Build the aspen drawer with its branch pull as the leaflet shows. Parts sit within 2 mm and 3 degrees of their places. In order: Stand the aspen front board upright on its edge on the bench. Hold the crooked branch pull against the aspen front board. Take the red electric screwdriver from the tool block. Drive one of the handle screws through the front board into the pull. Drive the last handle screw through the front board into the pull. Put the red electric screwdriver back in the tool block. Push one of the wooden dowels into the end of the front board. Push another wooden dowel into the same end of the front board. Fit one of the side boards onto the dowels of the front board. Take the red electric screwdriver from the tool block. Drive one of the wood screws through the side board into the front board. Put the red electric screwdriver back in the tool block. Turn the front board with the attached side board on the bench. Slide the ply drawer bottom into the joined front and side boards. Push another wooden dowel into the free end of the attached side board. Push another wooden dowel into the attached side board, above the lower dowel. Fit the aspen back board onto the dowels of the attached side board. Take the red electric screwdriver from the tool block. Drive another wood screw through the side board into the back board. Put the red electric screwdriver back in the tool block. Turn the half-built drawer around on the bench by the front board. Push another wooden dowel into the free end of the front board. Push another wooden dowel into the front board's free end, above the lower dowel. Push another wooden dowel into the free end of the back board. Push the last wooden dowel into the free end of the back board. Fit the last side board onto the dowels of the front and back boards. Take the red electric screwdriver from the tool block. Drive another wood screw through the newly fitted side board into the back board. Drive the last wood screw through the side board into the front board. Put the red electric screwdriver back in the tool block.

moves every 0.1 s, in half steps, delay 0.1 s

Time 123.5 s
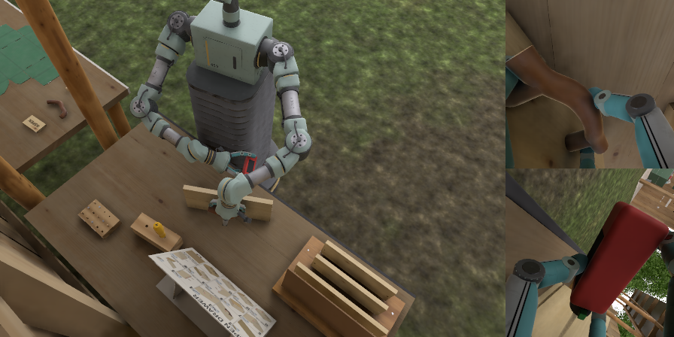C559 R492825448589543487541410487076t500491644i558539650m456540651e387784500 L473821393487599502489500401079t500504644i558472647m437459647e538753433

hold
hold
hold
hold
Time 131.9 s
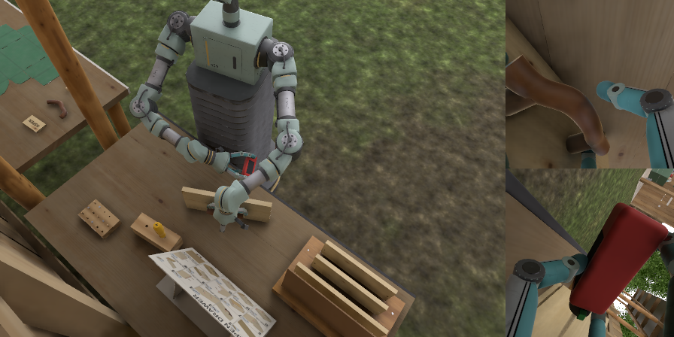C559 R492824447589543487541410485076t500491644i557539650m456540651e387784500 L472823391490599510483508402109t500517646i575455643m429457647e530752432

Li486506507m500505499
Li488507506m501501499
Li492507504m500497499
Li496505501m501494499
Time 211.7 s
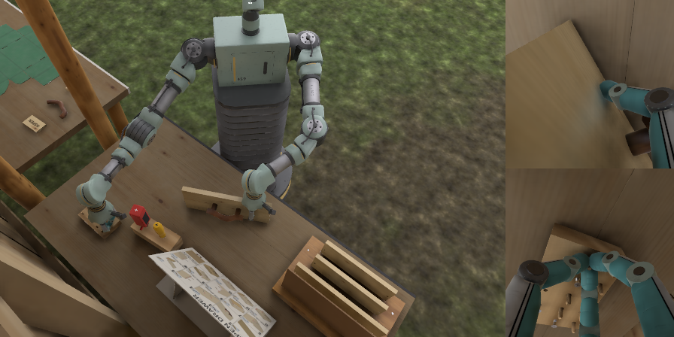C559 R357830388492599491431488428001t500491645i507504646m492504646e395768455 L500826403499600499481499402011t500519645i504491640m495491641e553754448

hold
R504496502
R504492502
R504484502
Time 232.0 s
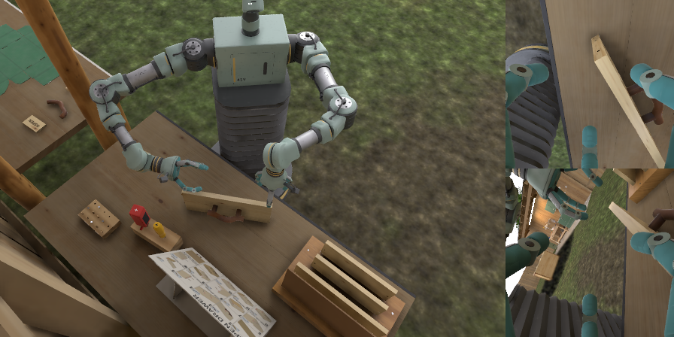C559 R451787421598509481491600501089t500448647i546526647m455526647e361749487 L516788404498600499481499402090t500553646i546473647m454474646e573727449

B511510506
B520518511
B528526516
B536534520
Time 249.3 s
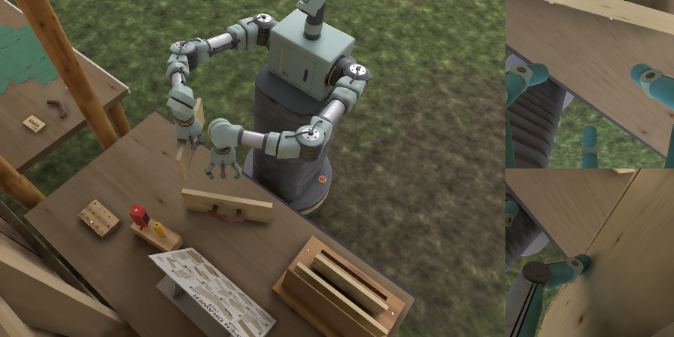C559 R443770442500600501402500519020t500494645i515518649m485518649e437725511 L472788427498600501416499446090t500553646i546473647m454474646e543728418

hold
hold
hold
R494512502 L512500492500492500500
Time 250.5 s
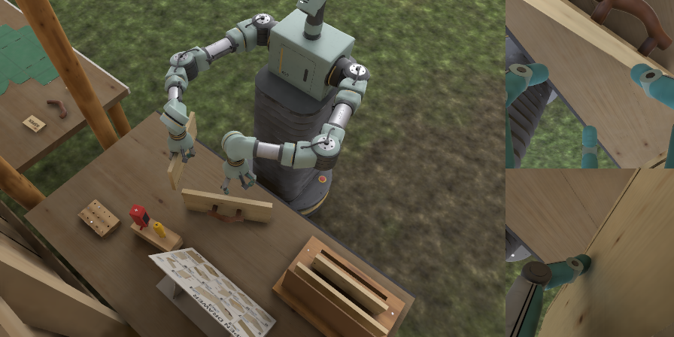C559 R431793442498600501402498521020t500494645i515518649m485518649e434741512 L485791415498600500441499419090t500553646i546473647m454474646e557731410

R477634498500496497500 L579518429502436499500
R493610498499496496500 L568514441500446500500
R507584499 L551510456499458498500
R517562498 L533506474
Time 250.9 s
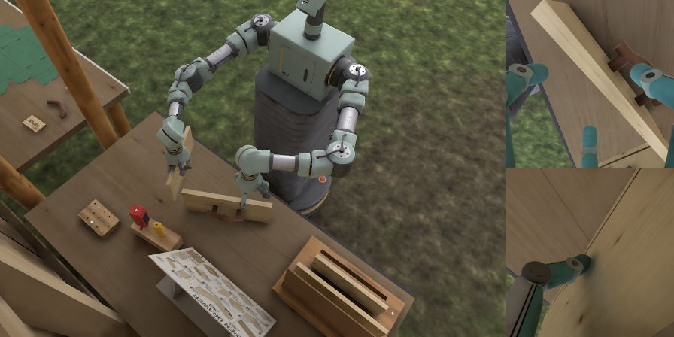C559 R426814442500600501402500519020t500494645i515518649m485518649e437755511 L496794404499600500471500404090t500553646i546473647m454474646e568734406

R521548500
R520534499
R517524501 L503498500500498500500
R511512501
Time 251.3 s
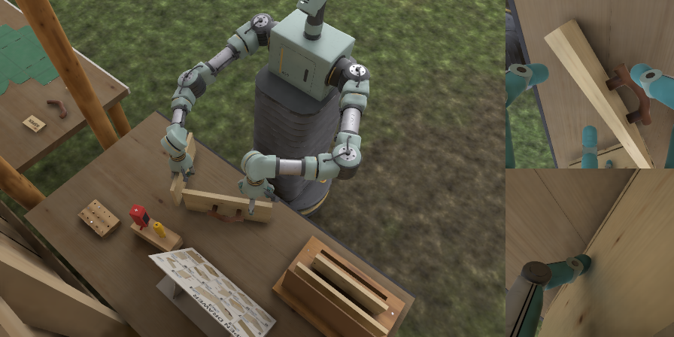C559 R429823441501600501402501518020t500494645i515518649m485518649e440761511 L500795400500600499482499402090t500553646i546473647m454474646e572735405

hold
hold
hold
hold
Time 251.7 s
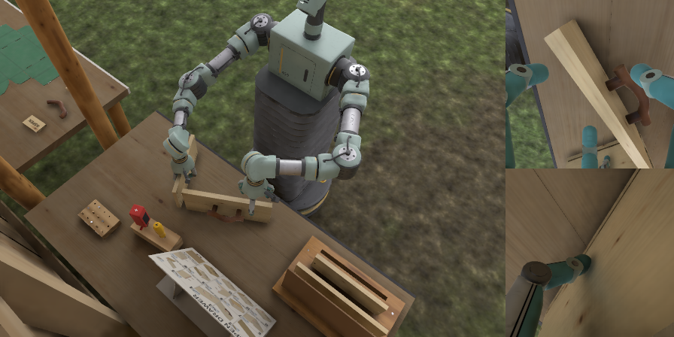C559 R430826441501600500402501518020t500494645i515518649m485518649e440762511 L500796400499600500482499402090t500553646i546473647m454474646e572735405

hold
hold
L500496506
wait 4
L501510507t500496500i497502500m504502500
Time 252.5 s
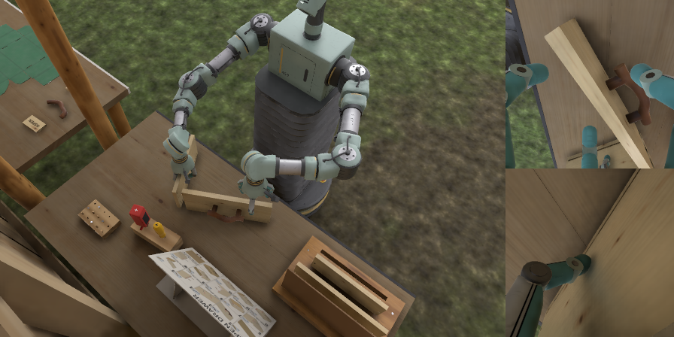C559 R430826441501600500402501518020t500494645i515518649m485518649e440762511 L500795400499600500482499402090t500553646i546473647m454474646e571735405

L503528513t500488500i490506500m511506500
L503558516t500488500
L505586515t500488500i490506500m510506500
L504610510t500488500i489506500m510506500
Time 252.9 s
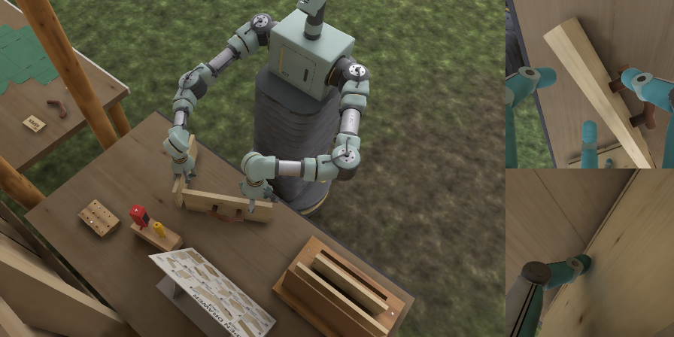C559 R430826441501600500402501518020t500494645i515518649m485518649e440762511 L500800402499600500482499402069t500542647i538478647m463479647e571737405

L504620507t500488500i489506500m510506500
L504610505t500488500i489506500m510506500
L503594503t500488500i489507500m510506500
L503568503500500500500t500488500i489507500m510506500
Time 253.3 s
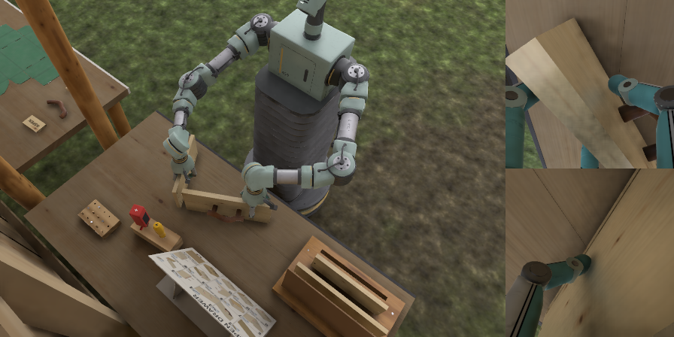C559 R430826441501600500402501518020t500494645i515518649m485518649e440762511 L501817402500600500482500402043t500528647i526485647m474485647e571747406

L501548504t500488500i489507499m511506500
L500534503t500499500i497501499m505503500
L501528504t500483490i479513486m520512487
L503526503t500466475i464523466m535522467
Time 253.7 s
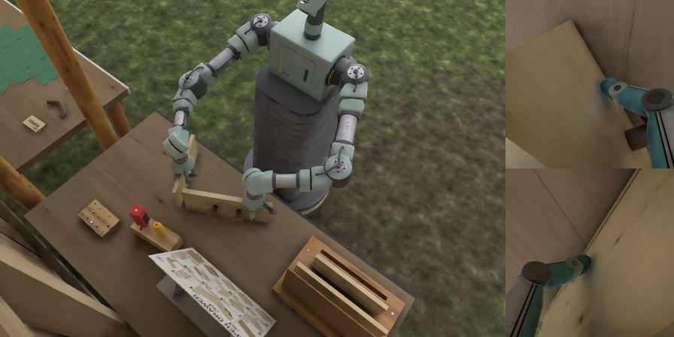C559 R430826441501600500402501518020t500494645i515518649m485518649e440762511 L500826402500600500482500402024t500521648i516489647m484489647e570753407

L503524503t500457463i458527450m541526450
L503526503i469526462m530526462
L503528503t500458466i466526457m534526458
hold
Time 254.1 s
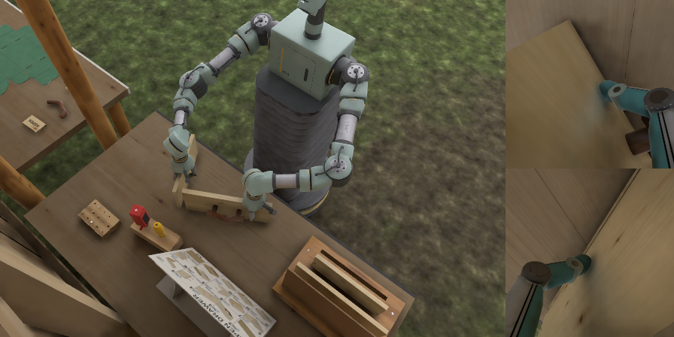C559 R430825441501600500402501518020t500494645i515518649m485518649e440762511 L500826402499600499482499402011t500519645i505490640m495490641e570754407

hold
hold
hold
L504528505
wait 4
R503498500
hold
R506500500
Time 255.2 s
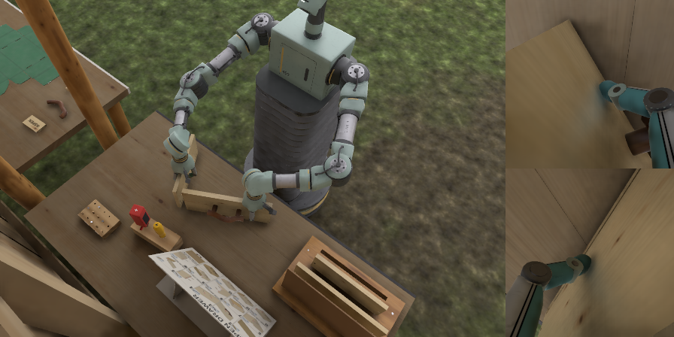C559 R430825441501600500402501518020t500494645i515518649m485518649e441762510 L500826402499600499482499402011t500518645i504490640m495490641e570754407

R507502499
R510504499
R511506498499500498500
R514504498
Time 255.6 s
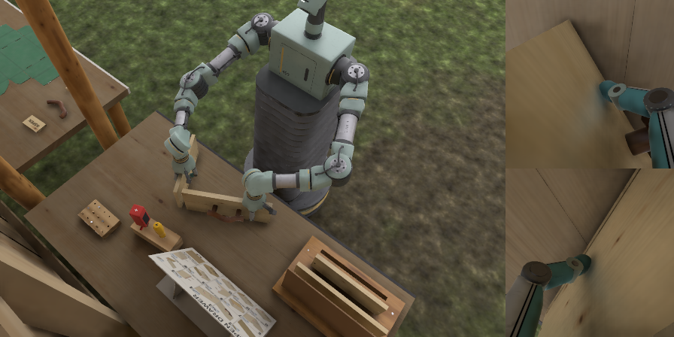C559 R431826441501600500402501518020t500494645i515518649m485518649e441762510 L500826402499600499482499402011t500518645i504490640m495490641e570754407

R511502498
R511500498
R510498499
R511498498
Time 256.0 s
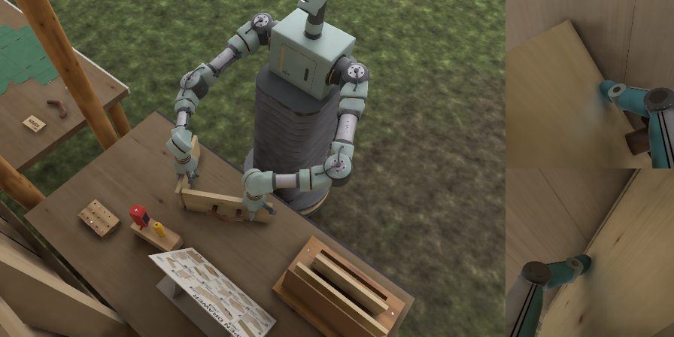C559 R433827441502600499402502518020t500494645i515518649m485518649e441763510 L500826402499600499482499402011t500518645i504490640m495490641e570754407

R511498498
R511498498
R514498498
R514496498
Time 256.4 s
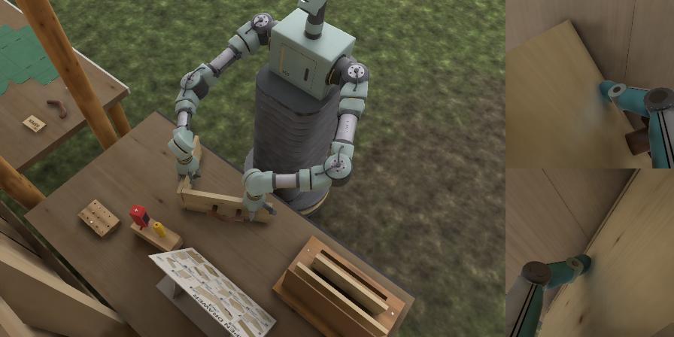C559 R435827440502600500402502518020t500494645i515518649m485518649e441763510 L500826402499600499482499402011t500518645i504490640m495490641e570754407

R517496498
R517496496
R522496494
R523496493
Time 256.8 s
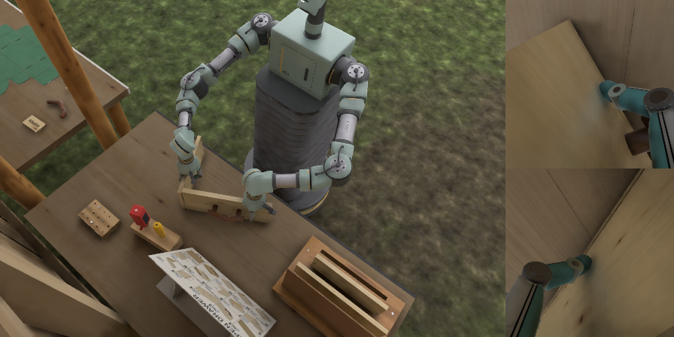C559 R436827441502600500402502518020t500494645i514519649m485518650e441764511 L500826402499600499482499402011t500518645i505490640m495490641e570754407

R525496492
R526496491
R531496489
R532496488t500528478
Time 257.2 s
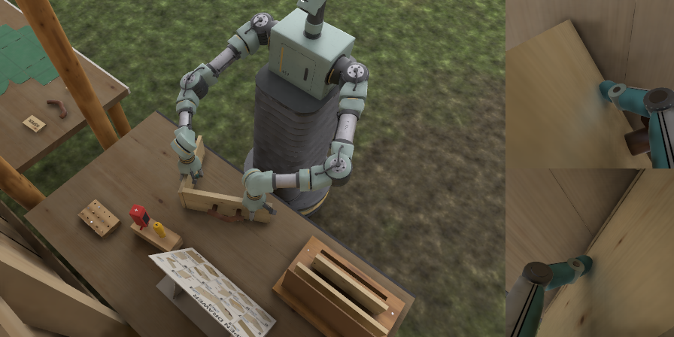C559 R437827441502600500402502519020t500495645i514520649m485519650e441764511 L500826402499600499482499402011t500518645i505490640m495490641e570754407

R532496488t500528478
hold
hold
hold
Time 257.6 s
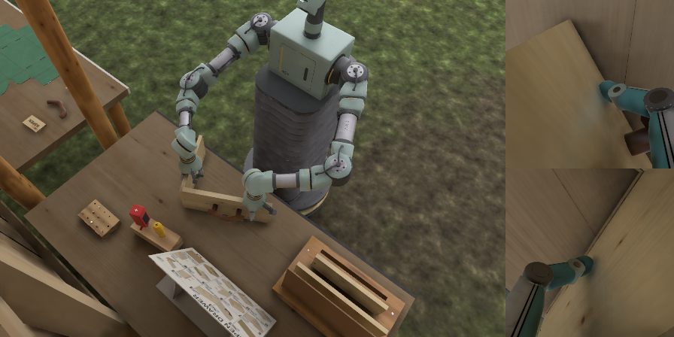C559 R438827441503600499402503520021t500496644i514521649m484520650e441764511 L500826402499600499482499402011t500518645i505490640m495490641e570754407

hold
R524496488
R519496489
R513496494501498502500
R507496496501500502500
R504496499
R502498499
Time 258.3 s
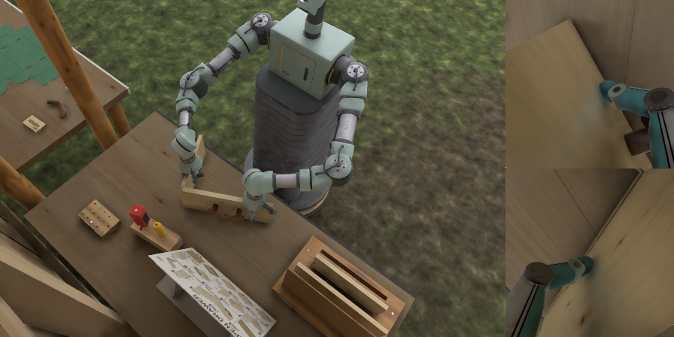C559 R438827441504600499402504520021t500496644i514521649m484521650e440764511 L500826402499600499482499402011t500518645i505490640m495490641e570754407

hold
hold
R503496497
hold
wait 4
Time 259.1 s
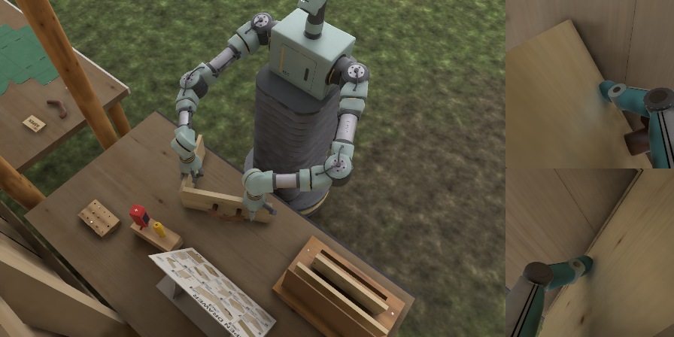C559 R438827442503600499402503520021t500496645i514520649m485520650e440764512 L500826402499600499482499402011t500518645i505490640m495490641e570754407

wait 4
L503526503
L501520502
L501514502
L501506502
L501500502500500500500
L501498502
Lm533526457
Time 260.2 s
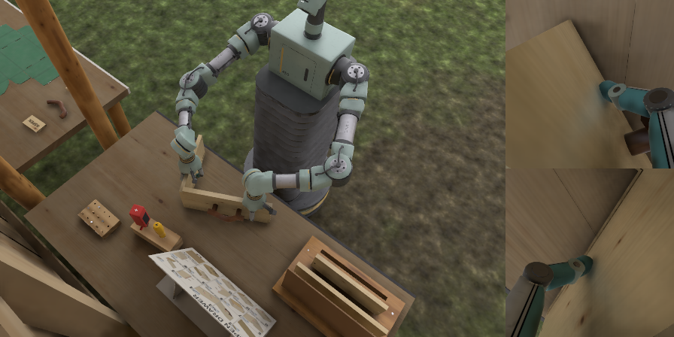C559 R437827441503600500402503520021t500496645i514520649m485520650e440764512 L500826402499600499482499402011t500518645i504490640m495490641e570754407

hold
hold
R504498502t500515491i499491499m503491499 Lt500476486i479516482m520516482
Rt500501500i499500500m501500500 Lt500499500i499500500m501500500
Rt500499500i501501500m499501500 Lt500502500i501499500m499499500
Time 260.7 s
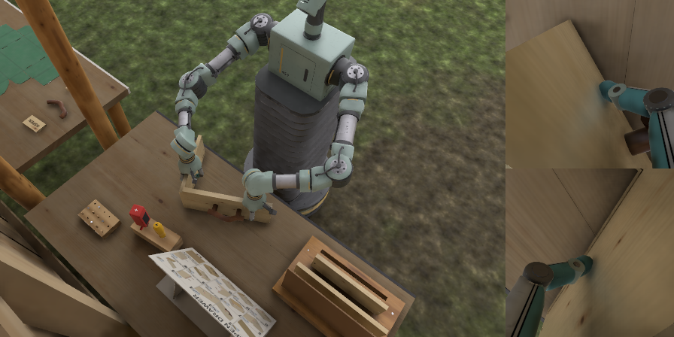C559 R437827441503600500402503520021t500495645i514520649m485520650e440764512 L500826402499600499482499402011t500518645i504490641m495490641e571754407

Rt500497500i503501500m497501500 Lt500503500i502499500m498499500
Rt500497499i505501499m495501499 L501500502t500503499i502499499m498499499
Rt500489500i507500499m493500499 Lt500508500i510497502m490497502
Rt500479501i514499498m488502497 Lt500517501i520492504m479491504
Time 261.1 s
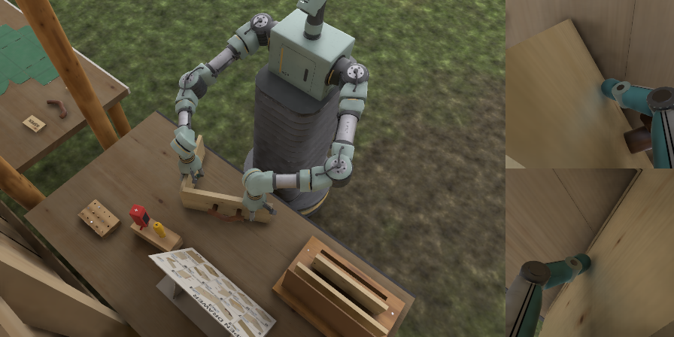C559 R437827441503600499402503520027t500492645i516522649m483522650e440764512 L500826402499600499482499402018t500522646i507488641m492488642e571754407

Rt500473501i521502496m481505496 Lt500524501i529489505m470489504
Rt500471501i528506495m473508495 Lt500524501i530488504m470488503
Rt500474500i532510494m468510494 Li522491501
Rt500482500i528508495m472507495
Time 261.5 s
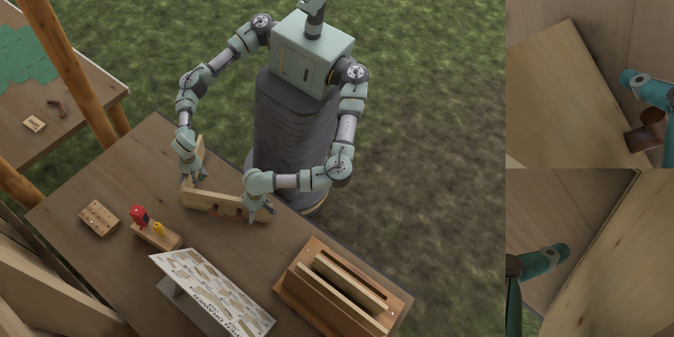C559 R438827441503600500402503520065t500465647i535523646m465526646e440764512 L500826402499600499482499402067t500545647i533479647m466478646e571754407

Ri520506496m481503497 Lm495498500
Ri511502498m501498502
R501498502i503500501m510497505 Li501500500
Ri498498502m512497504 L501498502
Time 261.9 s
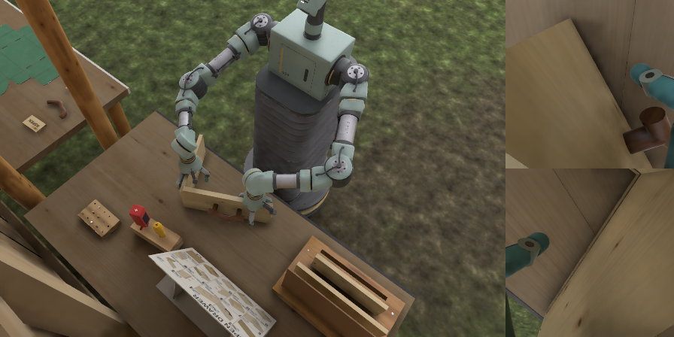C559 R438827441503600500402503520112t500447647i563532641m439531642e440764512 L500826402499600499482499402089t500553647i545473646m455474647e571754407

R500498503i494496504 L501496502
R498496504i491496504 L501486502
R497494505i490496504m503499501 L500474503
R497486505i490498502m504498500 L500450503
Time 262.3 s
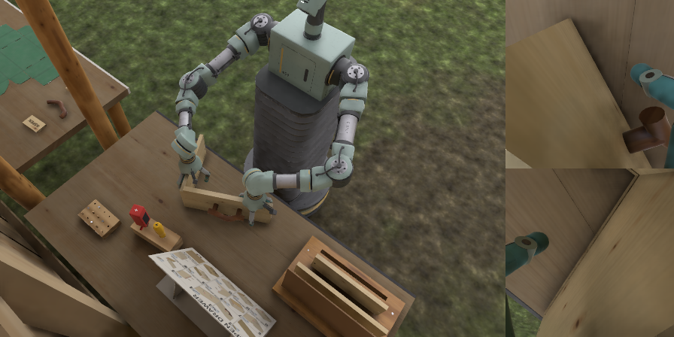C559 R438827441503600500402503520102t500447647i559529644m451529646e440764512 L501826402499600499482499402089t500553647i545474646m455474647e571753407

R498474507i491499501 L501422504
R498452507i493499500 L503396503
R500424506m501499500 L503374503
R498396504 L503362503
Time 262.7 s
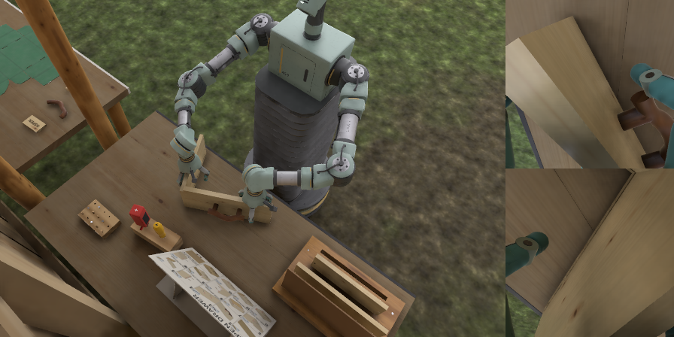C559 R437825442503600500402503520092t500447647i549527646m454527646e439762513 L500817402499600499482499402089t500553647i545474646m455474647e571748406

R498374504 L503358503
R497362503i499500500 L504370505
R498356504 L503392503
R498368504 L501422504
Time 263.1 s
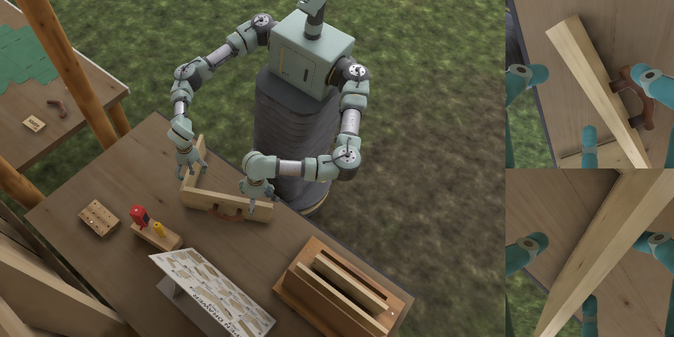C559 R437808442502600500402502520090t500447647i547526646m454526646e436752513 L501797402499600499482499402089t500553647i545474646m455474647e572735405

R500390503
R501422504
hold
R503476503
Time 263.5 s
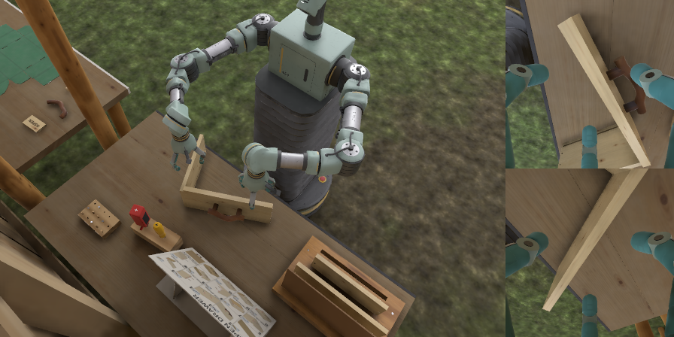C559 R436791442503600500402503520090t500447647i546526646m454526646e434740512 L501788403499600499482499402089t500553647i545474646m455474647e572730405

hold
R501494502
hold
hold
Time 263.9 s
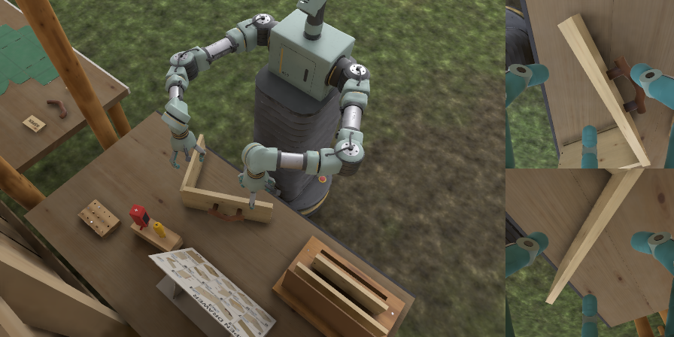C559 R436788442503600500402503520090t500447647i546526646m454526646e434738512 L501787403499600499482499402089t500553647i545474646m455474647e572729405

B503498505
B511494518
B523488536
B534482553
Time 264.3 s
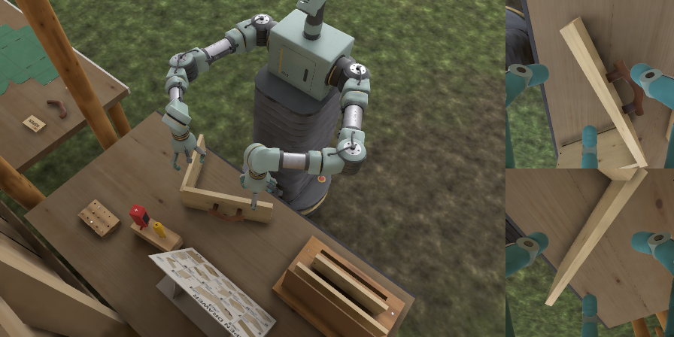C559 R437788438502600500401502517090t500447647i546526646m454526646e433738510 L503787401499600499485499401089t500553647i545474646m455474647e573729405

B542479564
B544478567
B541480562
R506492506498500501500 B532484550
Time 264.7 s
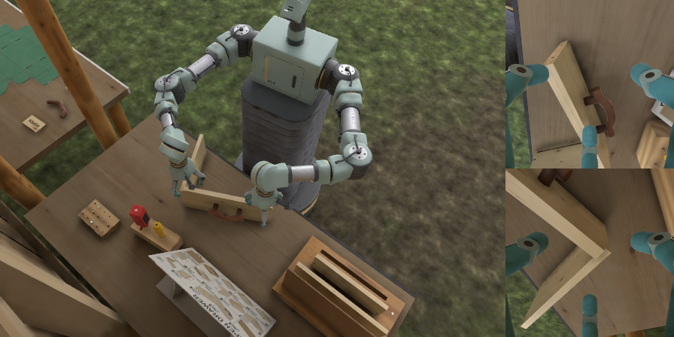C559 R438789410503600501400503500090t500447647i546526646m454526646e425739482 L509788384500600500502500400089t500553647i545474646m455474647e578730402

B521490533
hold
hold
hold
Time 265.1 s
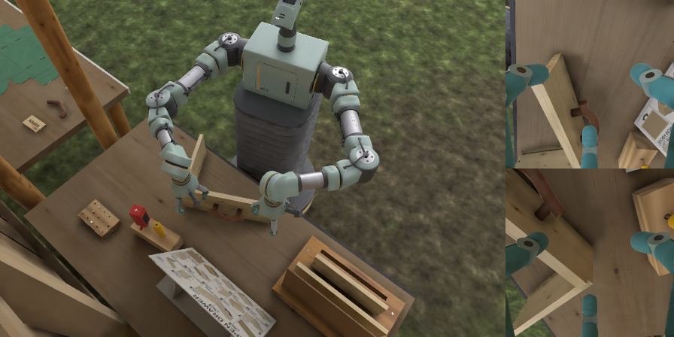C559 R442789398503600500400503492090t500447647i546526646m454526646e420738465 L514788378499600499510499401089t500553647i545474646m455474647e583729401

hold
hold
hold
R498500501
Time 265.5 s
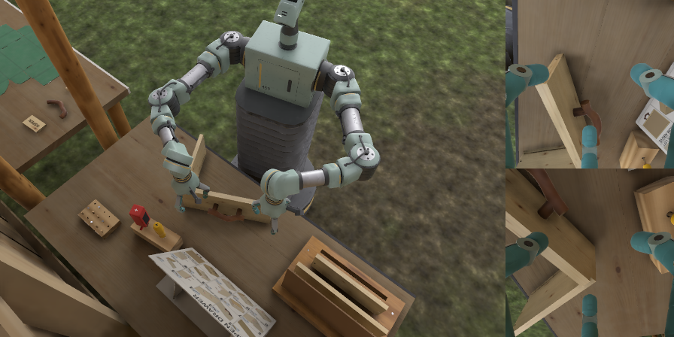C559 R442788398503600500400503492090t500447647i546526646m454526646e421739466 L515787379499600499510499400089t500553647i545474646m455474647e582729401

hold
hold
R497496503490500502500
R492498502479500503500
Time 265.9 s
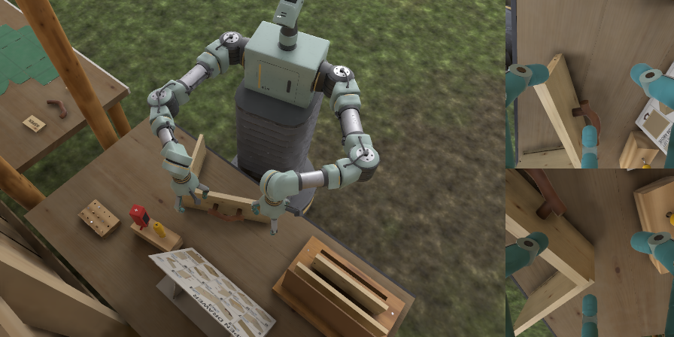C559 R442788398503600500400503492090t500447647i546526646m454526646e420739466 L515787378499600499510499400089t500553647i545474646m455474647e582729401

R482502499460500505500
R475504503446500507500
R470504507431502508500
R470504512423502509500 L500498504
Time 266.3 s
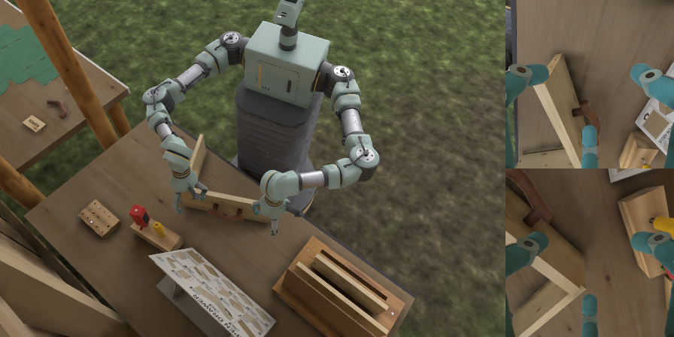C559 R439789397500598481400498492090t500447647i546526646m454526646e415742471 L515788378499600499510499400089t500553647i545474646m455474647e582729401

R470506516419504506500
R472508520417504505500e443612625
R471512522416506504500
R468514521415510502500
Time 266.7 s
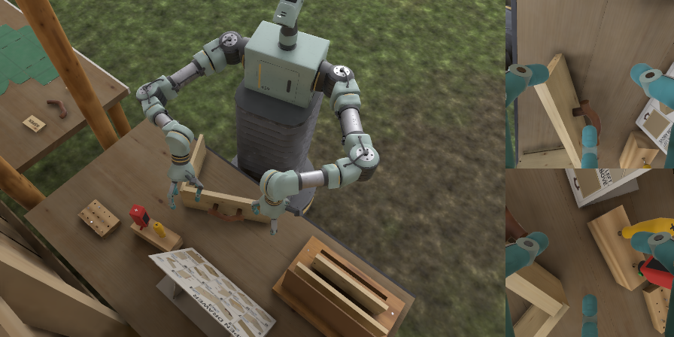C559 R435790398496583444400492496090t500447647i546526646m454526646e403755488 L514788379499600499510499400089t500553647i545474646m455474647e582730401

R459514521417512501500
R448516517417514501500
R432522514417518501500
R417530512417518501500
